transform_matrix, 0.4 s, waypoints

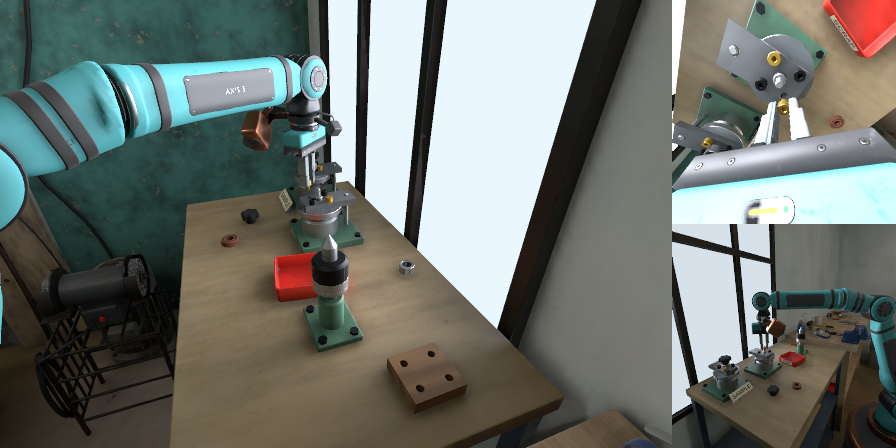R 459 651 130, 0 0 -100, -35 -94 0, 15. Camera 602 -98 437, -9 87 -49, 100 9 -1
matrix: 0.938 -0.347 -0.003 0.459 -0.347 -0.938 0.003 0.651 -0.004 -0.002 -1.000 0.130; gripper: 0.015

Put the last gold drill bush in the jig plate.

matrix: 0.938 -0.347 -0.003 0.459 -0.347 -0.938 0.003 0.650 -0.004 -0.001 -1.000 0.115; gripper: 0.000
